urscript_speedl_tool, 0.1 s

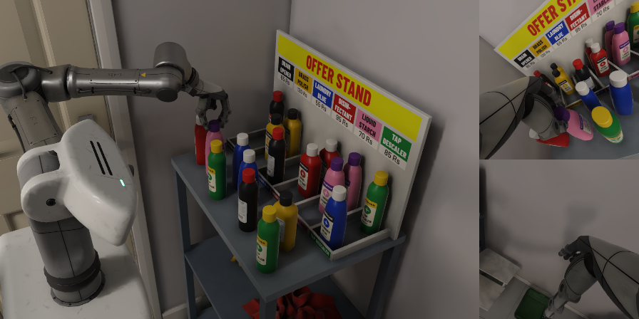R 387 390 167, 0 100 0, 89 0 45, 104, tips 9 -10 133, 25 112 135, 7 113 135, -11 113 131. L -70 634 1066, 0 100 0, -81 0 -59, 22, tips 16 -32 133, 25 -71 135, 6 -70 134, -11 -45 62. Base. Camera 826, 0 58 82, 100 0 0

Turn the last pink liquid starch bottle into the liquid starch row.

speedl(in_tool([-0.003, -0.003, 0.000, 0.00, 0.00, 0.00]), a=5) # right
rq_move(0) # right
set_thumb([0.000, 0.000, 0.000]) # right
set_index([0.000, 0.000, 0.000]) # right
set_middle([0.000, 0.000, 0.000]) # right
set_ring([0.000, 0.000, 0.000]) # right
speedl(in_tool([0.002, 0.003, -0.020, 0.00, 0.00, 0.00]), a=5) # left
rq_move(237) # left
set_thumb([0.000, 0.000, 0.000]) # left
set_index([0.000, 0.000, 0.000]) # left
set_middle([0.000, 0.000, 0.000]) # left
set_ring([0.000, 0.000, 0.000]) # left
set_base([0.000, 0.000, 0.00])
